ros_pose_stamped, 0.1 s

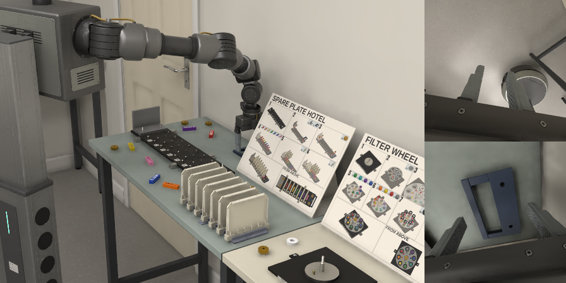R 599 -438 41, 0 0 -100, 92 -39 0, 98. L 449 630 164, 0 0 -100, 24 -97 0, 36. Base. Camera -1294 -1650 947, 75 55 -37, 59 -81 0
right_pose: {position: {x: 0.5989, y: -0.4379, z: 0.0407}, orientation: {x: -0.833, y: -0.553, z: 0.002, w: 0.001}}
right_gripper: {position: 0.0980}
left_pose: {position: {x: 0.4486, y: 0.6297, z: 0.1637}, orientation: {x: 0.993, y: 0.119, z: 0.000, w: 0.000}}
left_gripper: {position: 0.0358}
base: {forward: 0.0000, left: 0.0000, turn_left: 0.000}

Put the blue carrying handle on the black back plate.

right_pose: {position: {x: 0.5984, y: -0.4369, z: 0.0215}, orientation: {x: -0.831, y: -0.556, z: 0.001, w: -0.003}}
left_pose: {position: {x: 0.4487, y: 0.6297, z: 0.1636}, orientation: {x: 0.993, y: 0.119, z: 0.000, w: 0.000}}
